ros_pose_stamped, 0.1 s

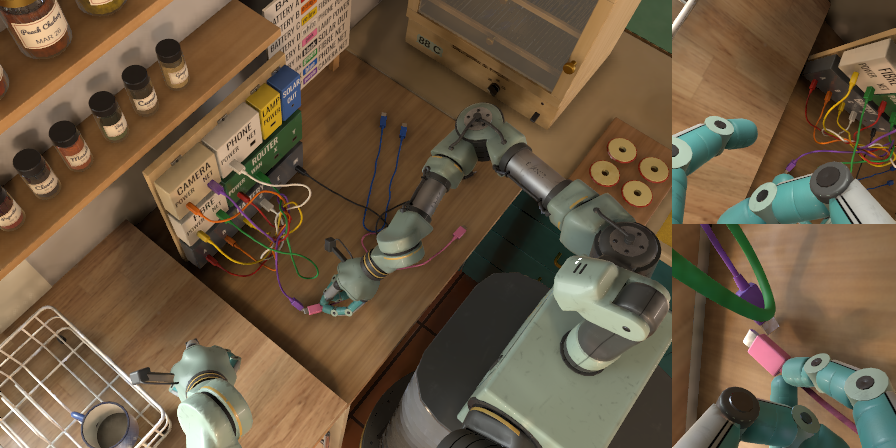R 439 70 27, 31 56 -77, -36 -68 -64, 12, tips 0 28 99, 7 4 144, -6 3 144. L 485 338 298, 58 -27 -77, 70 -32 64, 41, tips 0 -29 102, 24 -14 147, -25 -14 146. Base. Camera 148 435 1333, 27 -36 -89, -77 -64 2
right_pose: {position: {x: 0.4390, y: 0.0700, z: 0.0268}, orientation: {x: -0.912, y: 0.231, z: -0.086, w: 0.329}}
right_gripper: {position: 0.0123}
right_thumb: {thumb_x: 0.0000, thumb_y: 0.0279, thumb_z: 0.0994}
right_index: {index_x: 0.0071, index_y: 0.0036, index_z: 0.1441}
right_middle: {middle_x: -0.0057, middle_y: 0.0033, middle_z: 0.1444}
left_pose: {position: {x: 0.4852, y: 0.3376, z: 0.2982}, orientation: {x: 0.791, y: 0.508, z: 0.184, w: 0.286}}
left_gripper: {position: 0.0411}
left_thumb: {thumb_x: 0.0000, thumb_y: -0.0287, thumb_z: 0.1022}
left_index: {index_x: 0.0245, index_y: -0.0145, index_z: 0.1466}
left_middle: {middle_x: -0.0248, middle_y: -0.0142, middle_z: 0.1462}
base: {forward: 0.0000, left: 0.0000, turn_left: 0.000}

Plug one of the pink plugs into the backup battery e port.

right_pose: {position: {x: 0.4407, y: 0.0579, z: 0.0542}, orientation: {x: -0.901, y: 0.277, z: -0.099, w: 0.317}}
right_gripper: {position: 0.0000}
right_index: {index_x: -0.0005, index_y: 0.0037, index_z: 0.1405}
right_middle: {middle_x: 0.0018, middle_y: 0.0016, middle_z: 0.1400}
left_pose: {position: {x: 0.4851, y: 0.3377, z: 0.2982}, orientation: {x: 0.791, y: 0.508, z: 0.184, w: 0.286}}
left_gripper: {position: 0.0409}
left_thumb: {thumb_x: 0.0000, thumb_y: -0.0286, thumb_z: 0.1017}
left_index: {index_x: 0.0242, index_y: -0.0144, index_z: 0.1465}
left_middle: {middle_x: -0.0253, middle_y: -0.0145, middle_z: 0.1460}
base: {forward: 0.0001, left: 0.0000, turn_left: 0.000}
